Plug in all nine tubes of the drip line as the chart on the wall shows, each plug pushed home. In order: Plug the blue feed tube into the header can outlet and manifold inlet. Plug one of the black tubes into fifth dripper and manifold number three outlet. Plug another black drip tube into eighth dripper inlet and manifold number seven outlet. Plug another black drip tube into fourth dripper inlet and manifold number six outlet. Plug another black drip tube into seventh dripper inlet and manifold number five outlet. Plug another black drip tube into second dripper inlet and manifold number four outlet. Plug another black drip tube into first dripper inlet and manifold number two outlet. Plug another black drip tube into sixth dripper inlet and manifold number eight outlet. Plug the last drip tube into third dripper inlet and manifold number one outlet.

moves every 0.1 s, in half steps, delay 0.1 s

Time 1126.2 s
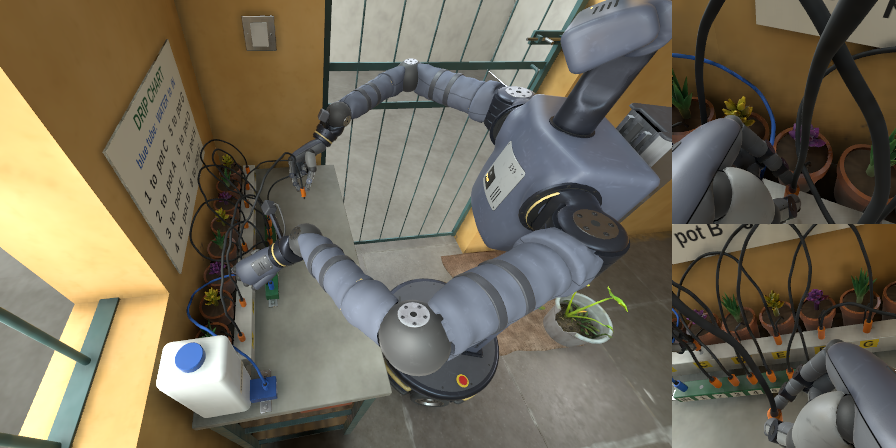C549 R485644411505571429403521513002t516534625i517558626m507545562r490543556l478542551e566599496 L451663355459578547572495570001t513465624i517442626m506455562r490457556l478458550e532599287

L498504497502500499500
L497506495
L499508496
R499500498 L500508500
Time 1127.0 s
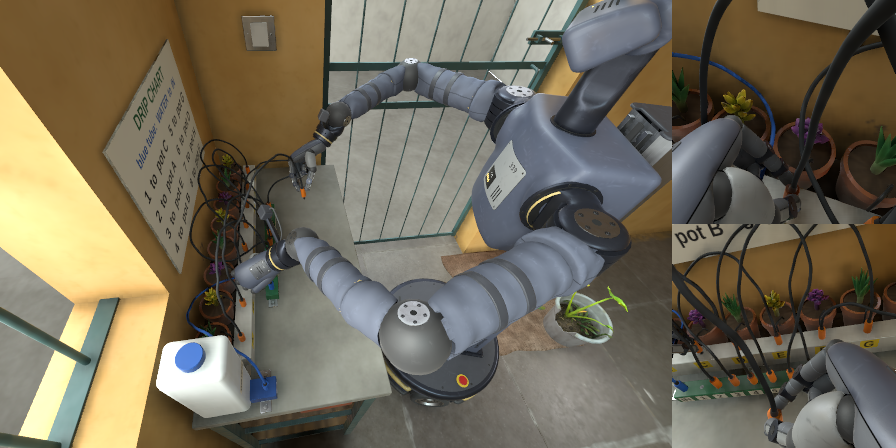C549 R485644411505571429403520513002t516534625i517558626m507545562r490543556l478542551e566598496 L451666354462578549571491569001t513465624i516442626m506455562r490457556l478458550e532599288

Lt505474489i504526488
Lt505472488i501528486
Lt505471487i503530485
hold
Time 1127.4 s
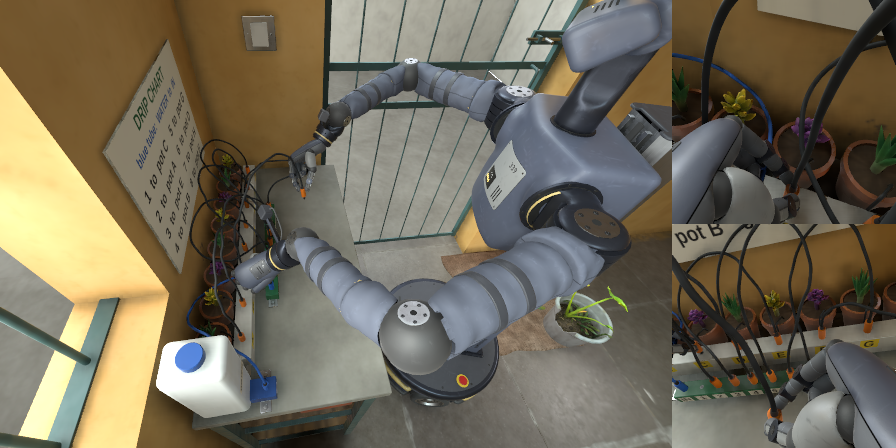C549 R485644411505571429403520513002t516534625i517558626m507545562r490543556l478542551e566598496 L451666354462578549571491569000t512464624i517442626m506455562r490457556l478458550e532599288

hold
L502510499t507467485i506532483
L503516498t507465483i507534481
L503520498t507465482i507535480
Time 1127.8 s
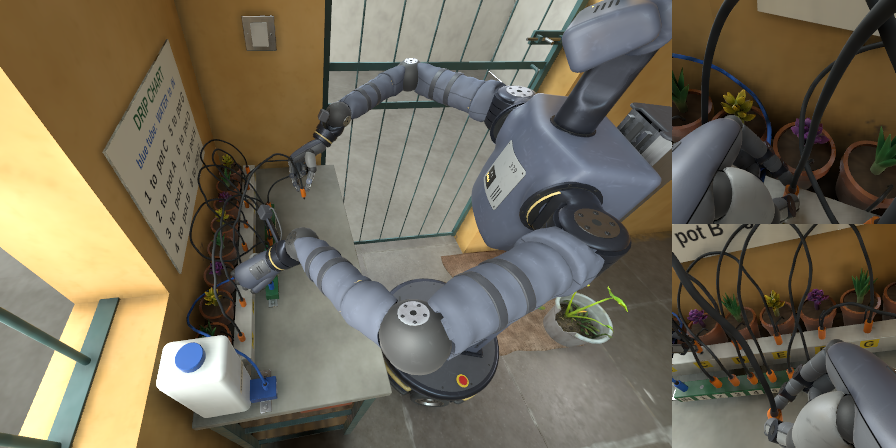C549 R485644411505571429403521513002t516534625i517558626m507545562r490543556l478542551e566598496 L451666354462578550571491569000t512464624i516442626m506455562r490457556l478458550e532599288

L503524498
hold
hold
hold
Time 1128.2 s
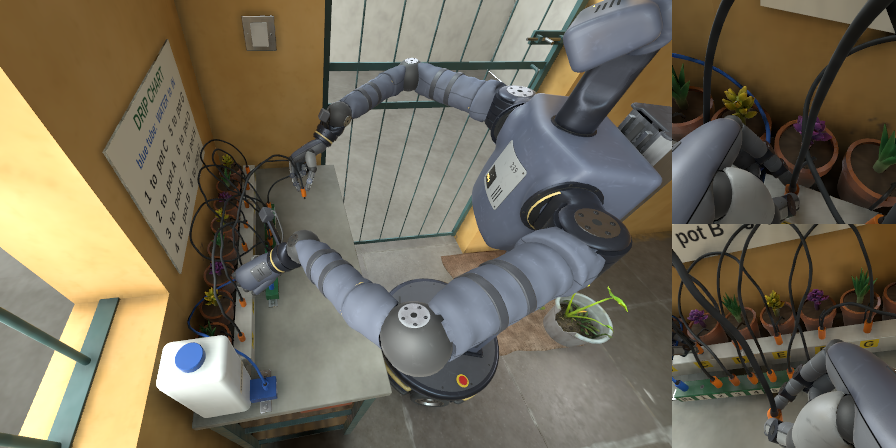C549 R485644411505571429403520513002t516534625i517558626m507545562r490543556l478542551e566598496 L451667354461578550571491569000t513463624i517442626m506455562r490457556l478458550e532600287

L500510500t507466483i507535481
L500504500t505474489i504527487m500500502r500501502l500501501
Rt503515495i501486495 L498502501t503492497i501509496m500501504r500503506l501501503
Lt503504500i499497499m500501509r500502508l501502507
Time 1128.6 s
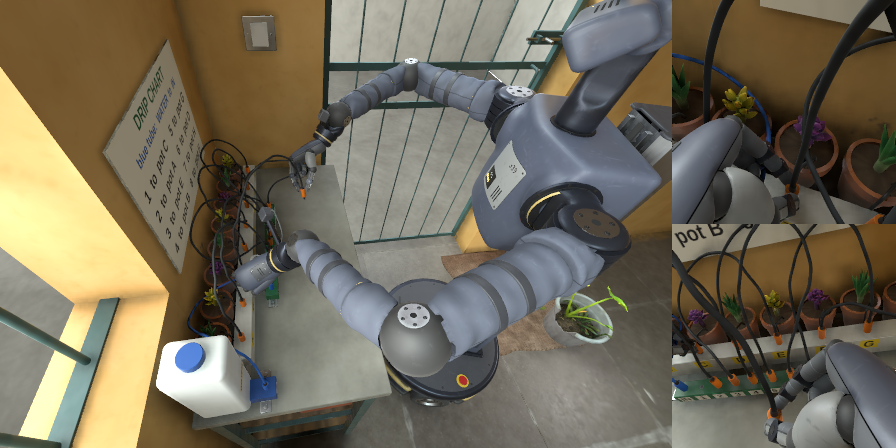C549 R485644411506571429403521513002t516534625i517558626m507545562r490543556l478542551e566598496 L451667354462578550571491569000t513463624i517442626m506455563r490458557l478459551e532600287

L500500500t502506501i498495500m500501506r500501507l501501505
L500496500498500501500t503505500i499495500m500500505
L500488503494500509500t501504500i499496500m500500505r500500502l500500502
L501484504490500517500t500501500i499498500m499500505
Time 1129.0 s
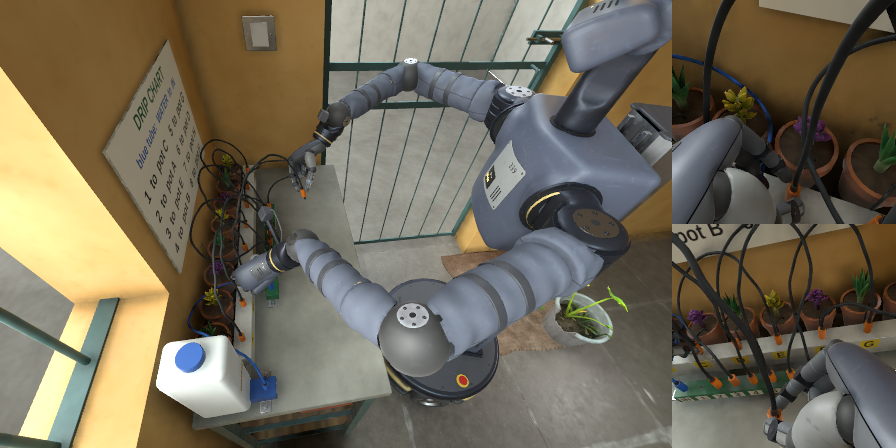C549 R485644411506571429403521513002t517535625i516558626m507545562r490543556l478542551e566598496 L451666354461578549571492570007t515469624i516437625m507457571r490459565l479460557e532600287

L501490502495500513500i499500500l500500502
L501496502499500506500t500499500i500501500m500499500
Li500502500m500500499
Ll500501501
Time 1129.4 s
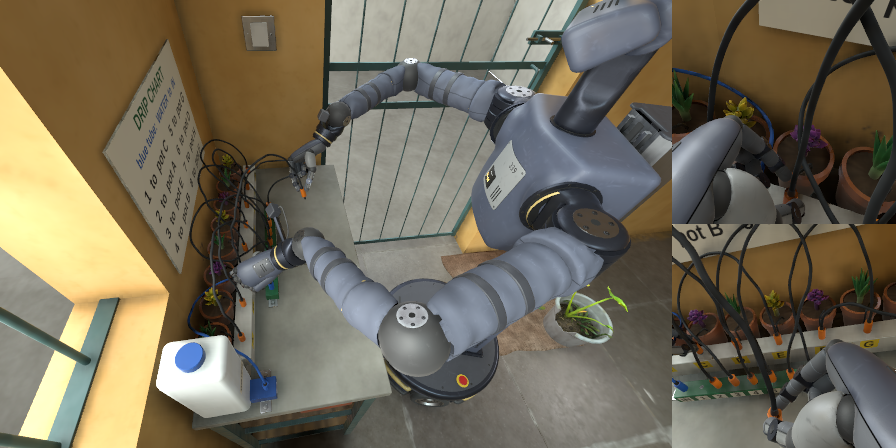C549 R485644411506571429403521513002t517535625i516558626m507545562r490543556l478542551e566598496 L451664354455577546572500570008t515470624i515436625m506456574r490459566l478460559e532600287

hold
L500500500
Rt501515495
Ll501500500
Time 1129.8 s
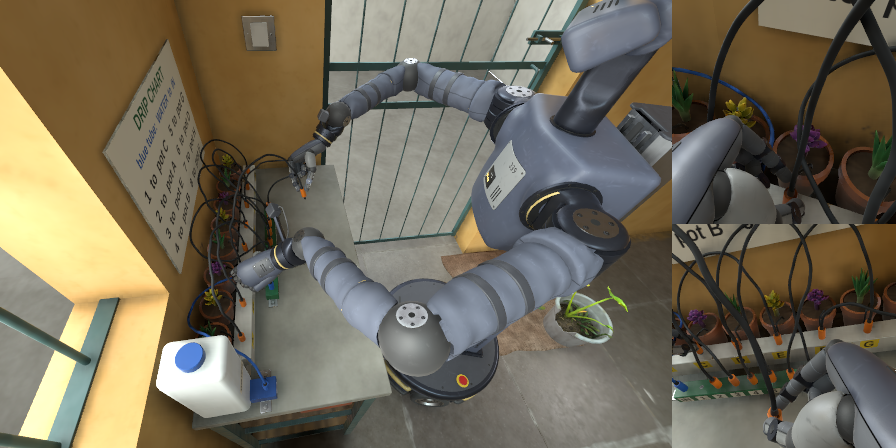C549 R485644411506571429403521513002t517535625i516558626m507545562r490543556l478542551e566598496 L451664354455577546572500570007t515470624i515437625m506457574r490459566l478461560e532600288

hold
hold
L500500500t500496500i501505500
hold
Lt500496500i501505500
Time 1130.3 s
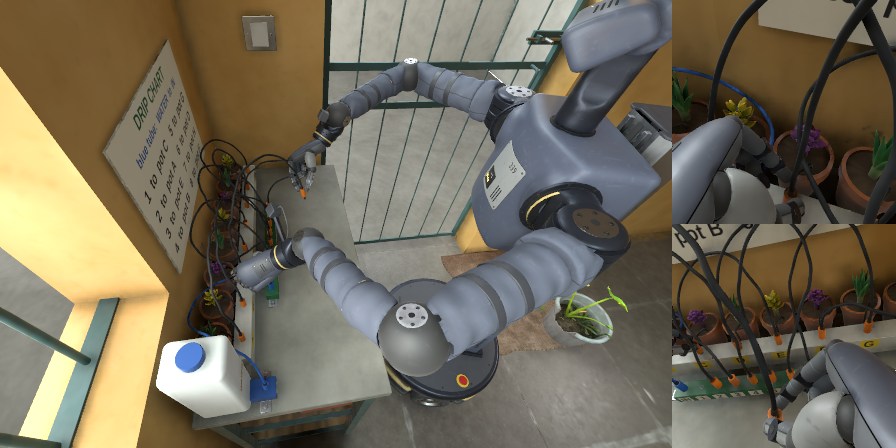C549 R485644411506571429403521513002t516535625i516558626m507545562r490543556l478542551e566598496 L451665354455577546572500570006t515469624i515438625m506457574r490459566l479461560e532600288

Rt500515495 Lt500496500i500505500
Lt500496500i500505500
Lt499496500i500505500
Lt500496499i501506498
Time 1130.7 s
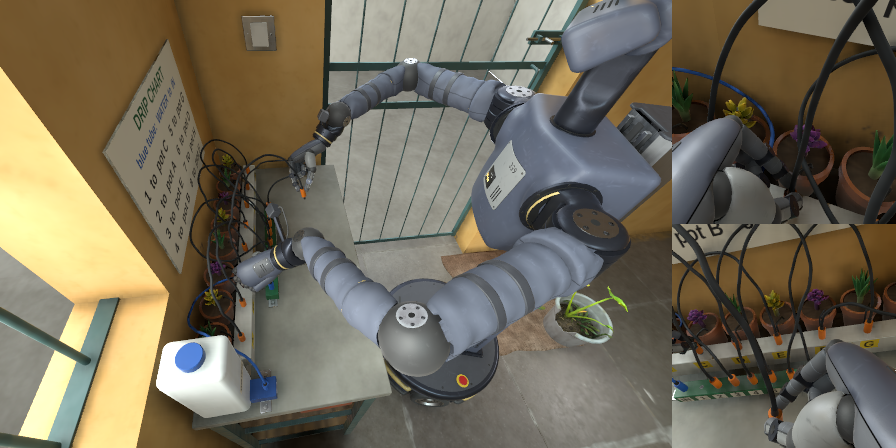C549 R485644411506571429403521513002t515535624i516558626m507545562r490543556l478542551e566598496 L451665354455577546572500570000t515464624i516444626m506457574r490459566l479461560e532600288

Lt501483494i503518493m500500498r500500498l500500498
L498502501t503472488i506529486m500500497r500500497
Lt503469486i506531484m500500497r500500497l501500497
Lm500500497r500500497
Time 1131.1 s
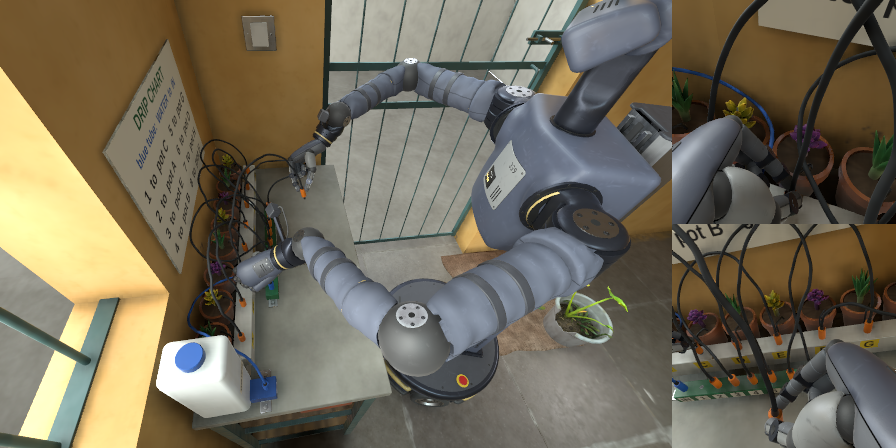C549 R485644411506571429403521513002t515535624i516558626m507545562r490543556l478542551e566598496 L451664354455577546572500570000t515463624i516446626m506457572r490459564l479461558e532600288

Li506531483m500500497r500500497l501499497
Lm500500497r500500497
Lt503469485m500500497r500500497l500500498
L502504499m500500497r500499497l500500498
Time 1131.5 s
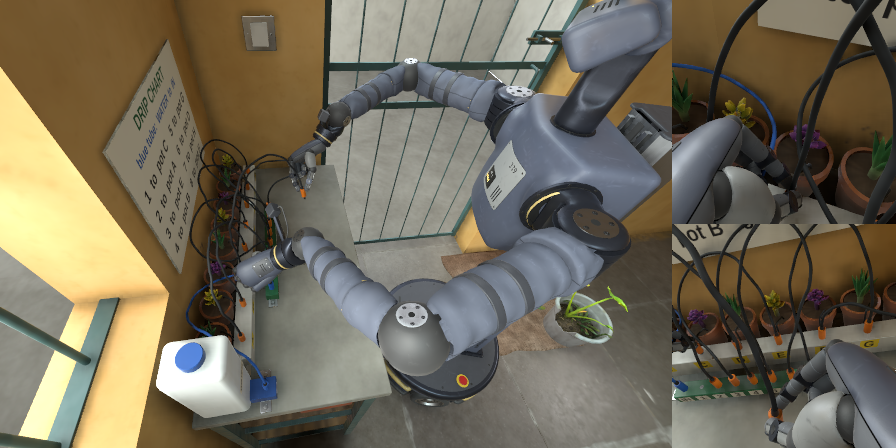C549 R485644411506571429403521513002t515535624i516558626m507545562r490543556l478542551e566598496 L451664354455577546572500570000t516462624i517446626m506457568r490459560l479460555e532600288

L502506499
L502512499m501500497r500499498l500499498
L502520499
L503528498
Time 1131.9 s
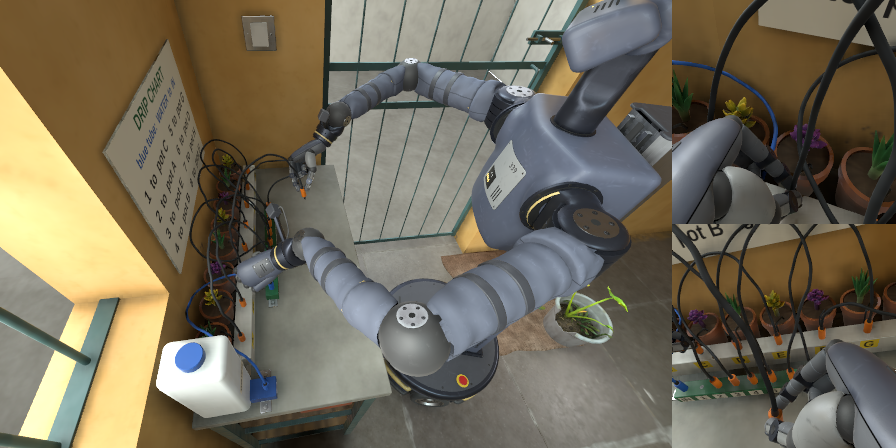C549 R485644411505571429403520513002t515535624i516558626m507545562r490543556l478542551e566598496 L451665354455577546572500570000t516462624i517446626m506457565r490459557l479460553e532601288

L502536496m500499499r499499499l500499499
L502542496
L504550495e495514511
L504552495
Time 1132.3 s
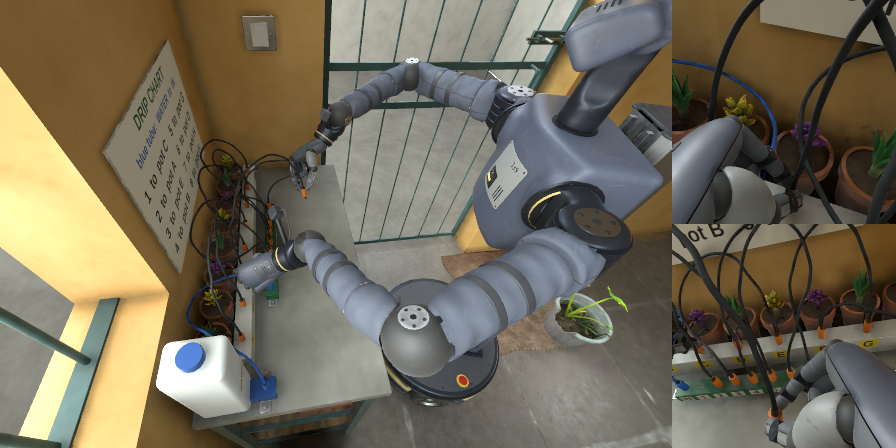C549 R486644411505571429403520513002t515535624i516558626m507545562r490543556l478542551e566598496 L451666354454575547572501570000t516462624i517446626m507456563r490458556l478459551e532602288

hold
L502532499
L500514500
L498502501
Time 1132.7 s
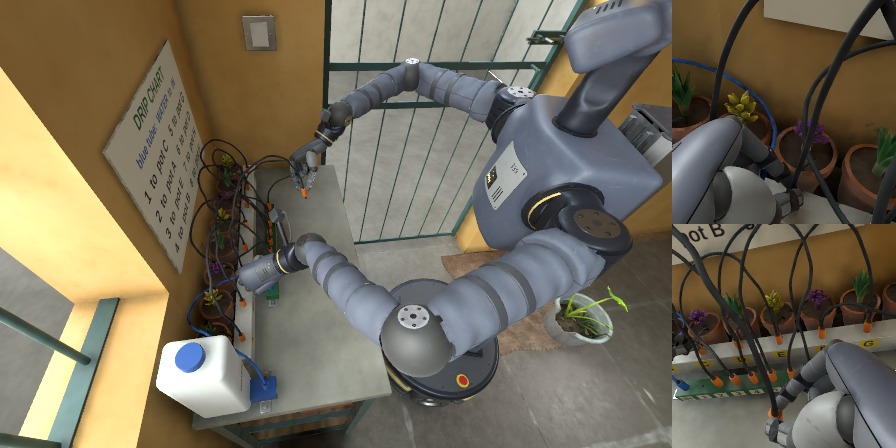C549 R486644411505571429403520513002t515535624i516558626m507545562r490543556l478542551e566599496 L451667354453575547572501570000t517462624i517446626m507456563r490458556l478459551e532602288

L498494501
L498490501
hold
Lt501477490i504525488m500499499r500499499
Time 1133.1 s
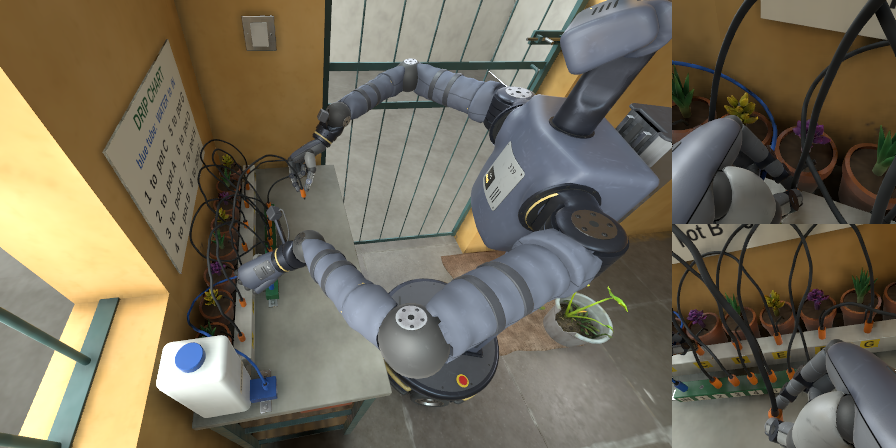C549 R485644411506571429403521513002t515535624i516558626m507545562r490543556l478542551e566599496 L451666354456577546572500570000t517461624i517446626m507456563r490458556l478459551e532601287

Lt500485495i503517494l500499499
Lt500486495i503516494
Lt501484494i502519492
Lt501480492i501522490
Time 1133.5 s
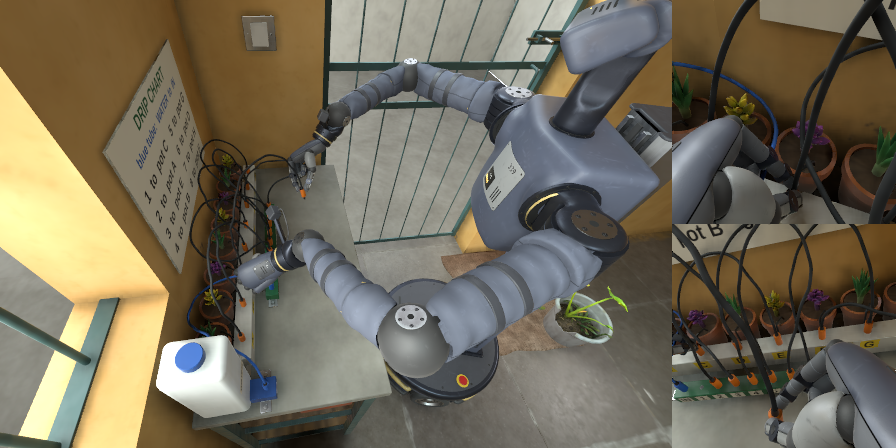C549 R485644411506571429403521513002t515535624i516558626m507545562r490543556l478542551e566598496 L451666354456577546572500570000t516462625i519446627m507455562r490457555l478458550e532601287

L501498502t501482494i501520492m500501501r500500501l501501501
L502504499t502493497i501508496m500501505r500501502l501502503
Lt501504500i499496499m500501507r500503506l501502506
Lt500508500i498491499m500502508r500502509
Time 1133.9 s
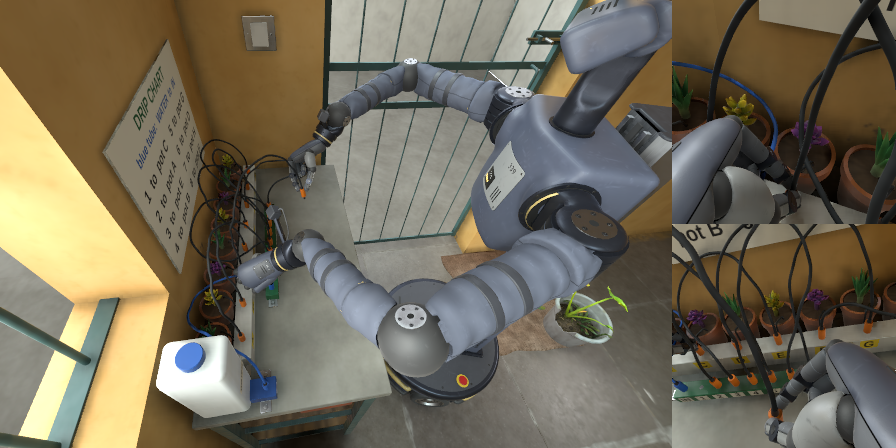C549 R485644411506571429403521513002t515535624i516558626m507545562r490543556l478542551e566598496 L451666354455577546572500570000t514462624i517446626m507455563r490457556l478458551e532601288

R500500490502504499500 L505492494t501508500i499490499m499500504r500501507l500501503
R496500471504512495500 L512474489i499493500m499500502r500500504l500500502
R492498440509522491500t500514495e456478455 L522452479500504500500t500501500i499498500m500500502r500500502l500500502e519470462
R487498412512528486500e435472426 L532434465503514500500m500500502e535456439
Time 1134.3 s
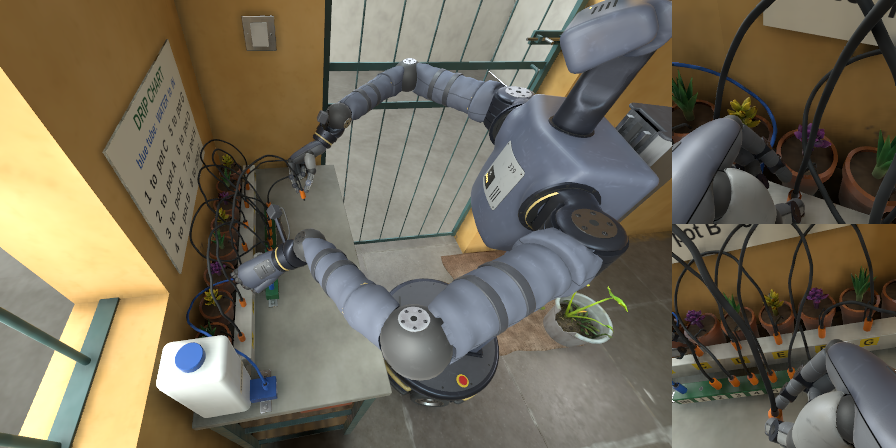C549 R485645408504571430404522517002t515535624i516558626m507545562r490543556l478542551e564598494 L452663353455577546572500570009t515470624i515436625m506456571r490460565l478460557e533600286

R484496394515530487500t500516495i502483494e426476403 L543428460506524501500i500501500m500500502e556460419
R485498388516530488500t501514495i502485494e430480388 L555430464507532503500m500500502l501500501e566468417
R484500391515530494500t502517494i503482493e438480377 L569444473507536503500e572476422
R483502392516530501500t502516495i503483494e448486368 L581466482507536503500e577488426
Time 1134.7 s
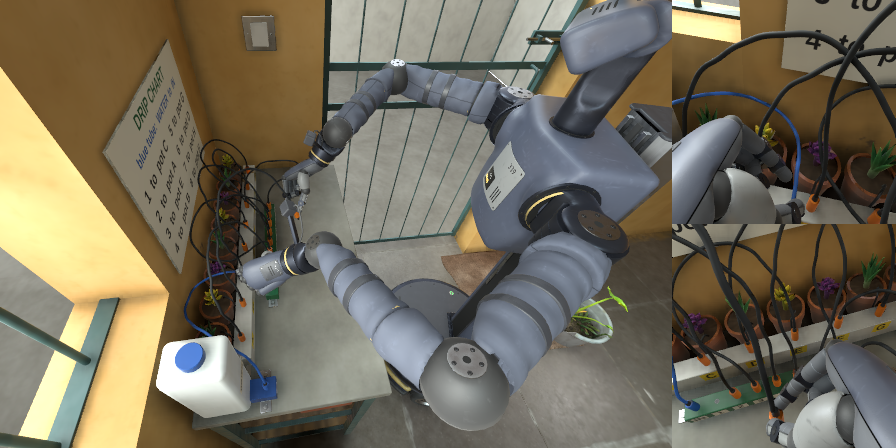C549 R481645387497578438413528540002t514535624i516558626m507545562r490543556l478542551e549593474 L461648346462575555582499557008t515470624i515437625m506457573r490460566l478460559e544592270

R479512397515530507500t502514495i503485495e460496364 L575482471508536501500l500501501e584498431
R472530405516530508500t502517494i503482493e475516361 L556484441508538501500e595494433
R470540430513526508500t503520492i504479491e487538384 L532486428506534501500e585488447
R477544465509518509500t503523491i504476489e498550431 L512488438506524501500e557486470
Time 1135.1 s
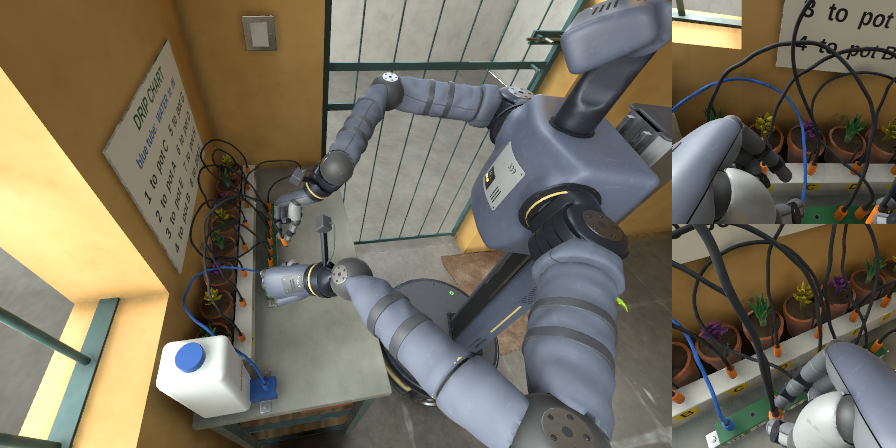C549 R476647367484584448422521559001t514535624i516558626m507545562r490543556l478542551e540592445 L476643341476572566593498536008t515470624i515437625m506457574r490460566l479461559e562590255

R481544491505514511500t504525489i500474487e501552460 L501490453504518502500e534490483
R483544500503514510500t510521492i495479489e505552469 L497490461501518502500e526498489
R485542496504512512500t508507498i499492497r500501499e508552473 L498492460503518500500e521508488
R489540495503510515500t507505499i500496499e509550481 L499494457503518500500e517514490
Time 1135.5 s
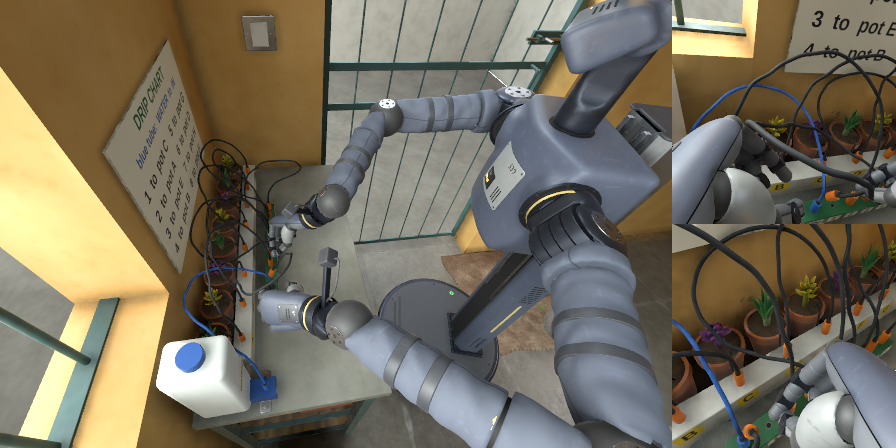C549 R470657360470585457431511571000t509546620i518545621m507545562r490543556l478542551e540603433 L479640327489569572599499517008t515470624i515437625m506457574r490460566l478461560e572588250

R495538496500508517500t506492504i498510504m500499506r500499505l501498504e509548489 L498494460504518502500
R497534500498508518500t507497504i499505504m500498512r500497511l501497509e510546490 L499492464504520502500
R498528501499506516500e510542490 L499492471504520502500
R500522500499502513500e508530497 L499494478503516500500
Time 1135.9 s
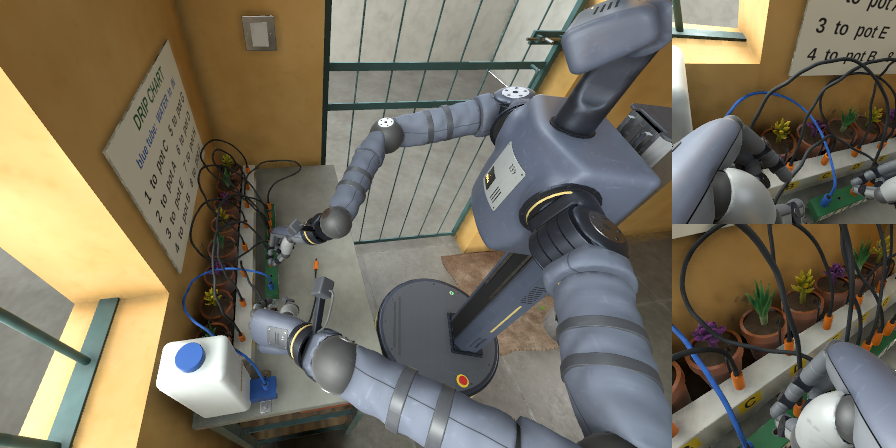C549 R468666360457581460435503576000t510541623i517551625m507544568r490541561l479540555e542614430 L479638318498566575600499504008t515470624i515437625m506457574r490460566l478461560e575591248

R500512500t504513495i502487495m500501500r501500500l500501500e504518499 L501498487501510502500
Rt503506498i501495498m500500497r500500497l501500497
Rr500500497l501500497
Rt503504499m500500497r500500497l500500498
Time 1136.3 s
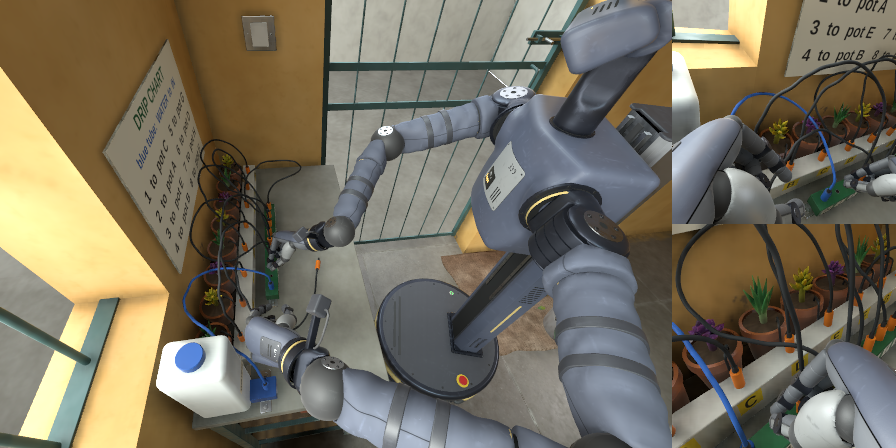C549 R468668359452579461436499576000t513541624i517551625m507544572r490540565l479539558e544618429 L479638314503565576600500496008t515470624i515437625m506457574r490460566l478461560e575592248

Rt502504499m500500497r500501498l500501498
Rr500501498 L500500500
Ri501497499
hold
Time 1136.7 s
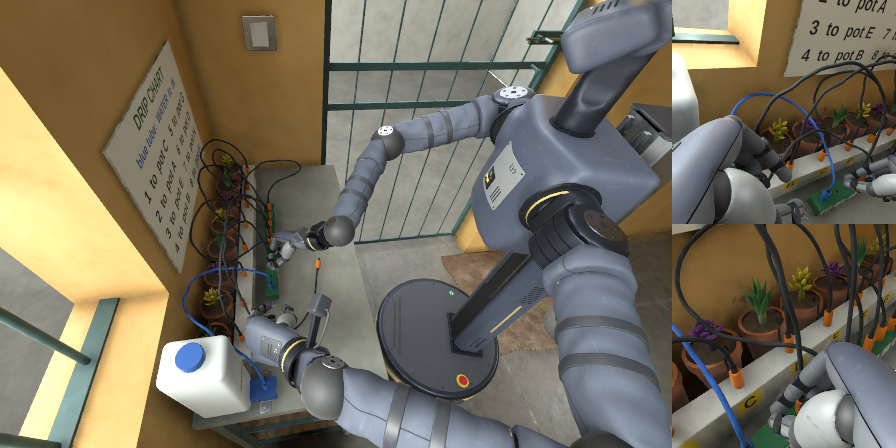C549 R468668360452579461436499576000t513541624i517551625m507544569r490541561l479540555e544618429 L479638315503565576600500496008t515470624i515437625m506457574r490460566l478461560e575592248

Rt502504498i500497499
hold
hold
Rt502503499
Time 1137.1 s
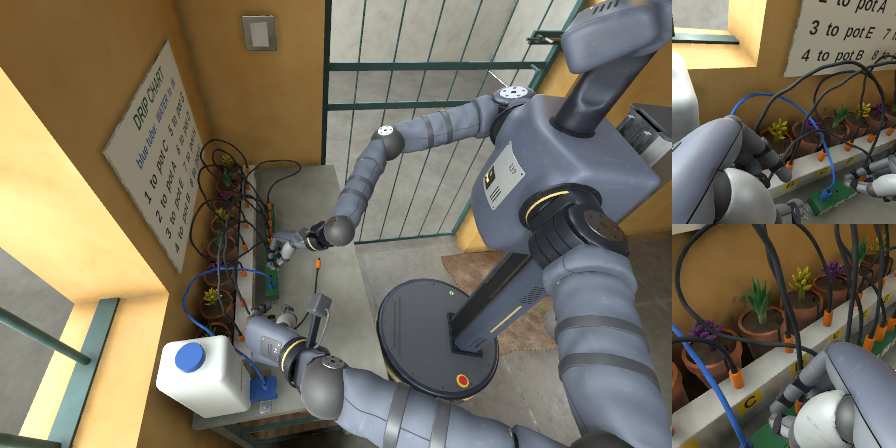C549 R468668360452579461435499576000t513541624i517552625m507543568r490541561l479540555e544618430 L479638315503565576600500496008t515470624i515437625m506457574r490460566l478461560e575592248

hold
hold
R500500503 L500500503 B500500501
R501500504 L498500504 B500500503
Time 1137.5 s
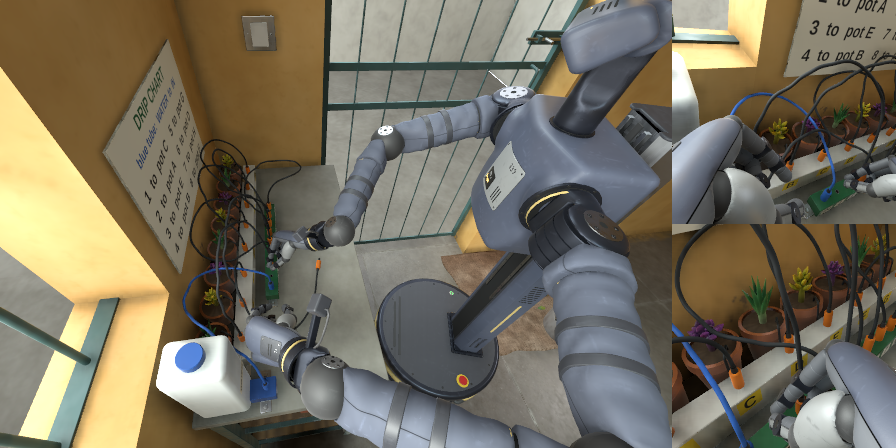C549 R468668360452579461435499576000t513541624i517552625m507543568r490541561l479540555e544618430 L479638315503565576600500496008t515470624i515437625m506457574r490460566l478461560e575592248

R499500506500502500500 L497500507500502500500 B500500506
R500500507 L499498508 B500500509
R500498510500502500500 L495500511500502500500 B500500511
R500498517500504500500 L493500515500504500500 B500500513
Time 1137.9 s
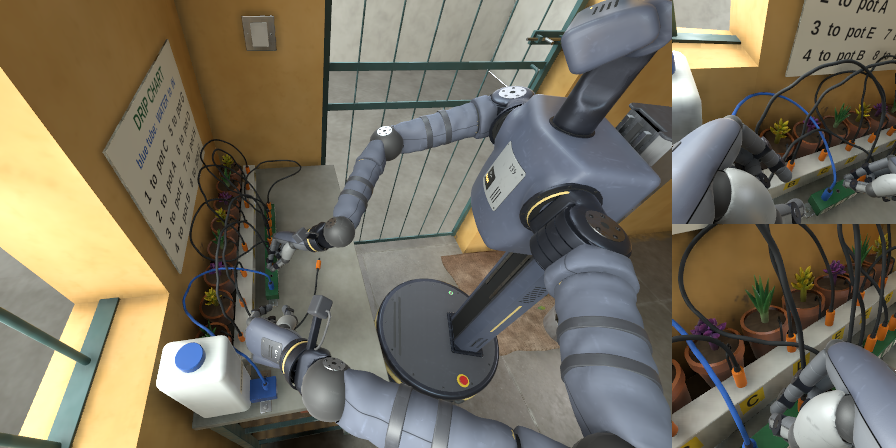C549 R468669358453579460435499576000t513541624i517552625m507543568r490541561l479540555e543618429 L480638314503565576600500496008t515470624i515437625m506457574r490460566l478461560e576592248

R497500524500504500500i501498499 L491500521500504500500 B500500515
R496502530500504500500 L490500527500504500500 B500500517
R496500532500506500500 L488500531500506500500 B500500518
R495500535500506500500t501503499 L484500533500506500500 B500500520
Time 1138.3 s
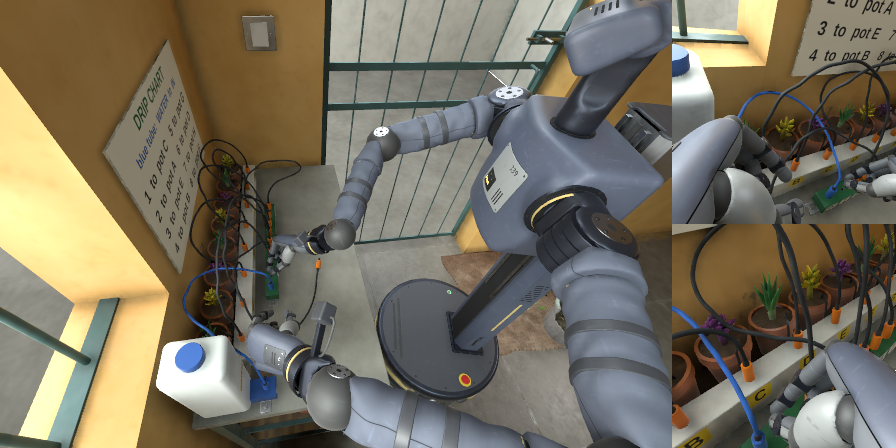C549 R468668356453579459434499575000t514541624i518552625m507543568r490541561l479540555e540619429 L481638311502565576600500498008t515470624i515437625m506457574r490460566l478461560e578592247

R496500540500506500500 L484498536500506500500 B500500521
R496500542500508500500e496494530 L483498539500506500500 B500500522
R495500545500508500500 L481500543500508500500 B500500523
R495498548500508500500 L481500545500510500500 B500500523
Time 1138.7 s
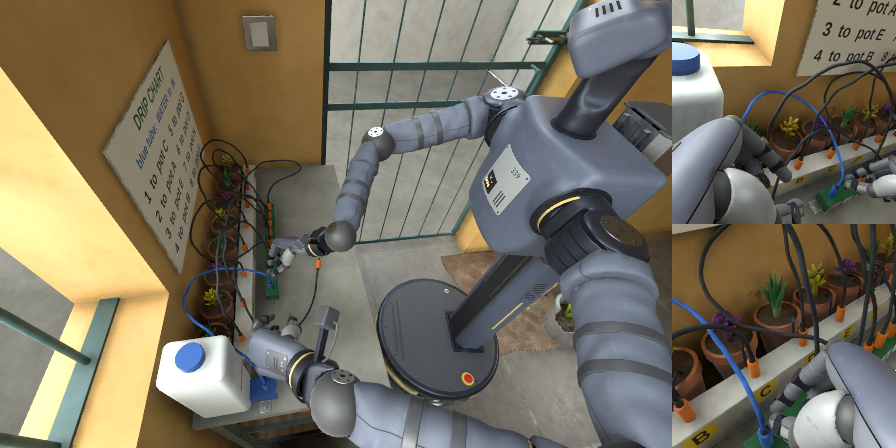C549 R469669354454579459433499574000t513541624i518552625m507543568r490541561l479540555e536618429 L481638309501565576600500499008t515470624i515437625m506457574r490460566l478461560e579591246

R493500549500510500500 L479500547500508500500 B500500523
R493500549500510500500 L479498549500508500500e461494520 B500500523
R494500551500508500500 L479500547500508500500e461494520 B500500523
R494498551500508500500 L479500547500508500500e459498522 B500500522
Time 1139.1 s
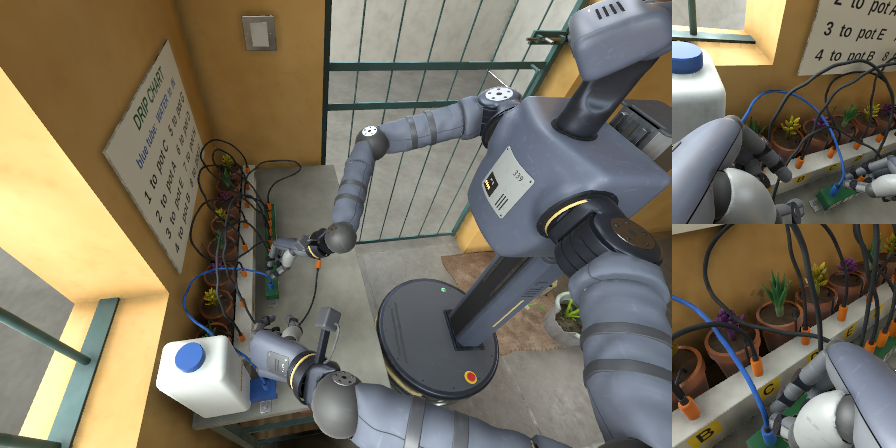C549 R469669353454578459433499574000t513541624i518552625m507543568r490541561l479540555e532619429 L482638309501565576600500499008t515470624i515437625m506457574r490460566l478461560e580591247

R493498549500510500500 L479500547500508500500e465498520 B500500520
R495500548500510500500 L480500544498508501500 B500500519
R495500545500508500500e499494533 L481500543500508500500 B500500518
R496500542500506500500e498494528 L482500540500508500500 B500500517
